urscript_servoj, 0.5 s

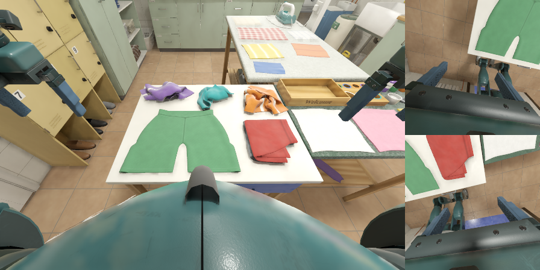R joints 133 80 -106 122 -69 109 -136, 321 -349 1127, 0 0 -100, 0 -100 0, 110. L joints 127 74 -102 121 -69 105 -132, 339 319 1123, 0 0 -100, 0 -100 0, 110. Torso joints 411. Base. Head 0 52. Camera 105 0 1332, 62 0 -78, 0 -100 0
servoj([2.3232, 1.4030, -1.8419, 2.1262, -1.2060, 1.9007, -2.3748]) # right
rq_move(0) # right
servoj([2.2248, 1.2950, -1.7854, 2.1108, -1.2004, 1.8343, -2.2956]) # left
rq_move(0) # left
set_torso([0.411])
set_base([0.000, 0.000, 0.0000])
set_head([-0.0013, 0.9009])

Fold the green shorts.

servoj([2.3229, 1.4038, -1.8422, 2.1255, -1.2066, 1.9007, -2.3762]) # right
servoj([2.2248, 1.2936, -1.7853, 2.1106, -1.2000, 1.8341, -2.2945]) # left
set_base([-0.003, -0.027, 0.1109])
